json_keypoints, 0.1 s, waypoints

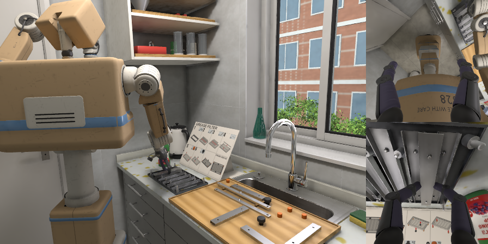R 474 -301 27, 17 -25 -95, 83 56 0, 24, tips 0 -20 145, 0 21 146. L 284 14 504, 0 0 -100, 0 -100 0, 126, tips 0 75 146, 0 -74 147. Base. Camera -894 -419 552, 99 1 -17, 0 -100 -4
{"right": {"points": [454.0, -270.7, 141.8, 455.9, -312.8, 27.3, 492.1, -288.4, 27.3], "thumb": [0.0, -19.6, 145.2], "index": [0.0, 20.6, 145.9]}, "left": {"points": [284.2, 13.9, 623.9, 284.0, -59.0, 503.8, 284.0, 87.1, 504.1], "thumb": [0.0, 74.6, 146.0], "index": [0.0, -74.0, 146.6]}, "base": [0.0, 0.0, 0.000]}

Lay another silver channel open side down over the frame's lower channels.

{"right": {"points": [455.0, -271.2, 142.5, 455.8, -313.0, 27.8, 493.4, -287.8, 27.8], "thumb": [0.0, -21.6, 145.2], "index": [0.0, 22.6, 145.9]}, "left": {"points": [284.1, 14.1, 623.9, 284.0, -58.8, 503.9, 284.0, 87.3, 504.0]}}
